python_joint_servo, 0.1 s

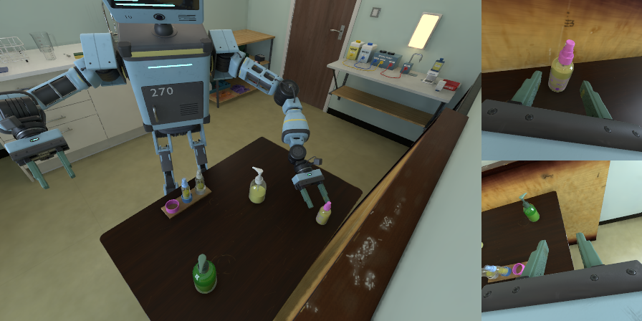R joints 59 66 -28 111 -110 57 9, 569 -348 1117, 75 33 -57, 41 -91 1, 47. L joints 79 50 -92 68 165 19 106, 698 427 880, 91 1 -40, 2 -100 1, 65. Torso joints 479. Base. Camera 1103 -60 1545, -71 28 -65, 34 94 4
right.servo_j([1.035, 1.146, -0.495, 1.932, -1.919, 1.001, 0.163])
right.gripper.move(0.047)
left.servo_j([1.379, 0.876, -1.603, 1.181, 2.874, 0.329, 1.859])
left.gripper.move(0.065)
torso.move(0.479)
base.move(0.000, 0.000, 0.000)

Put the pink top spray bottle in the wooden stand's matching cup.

pass
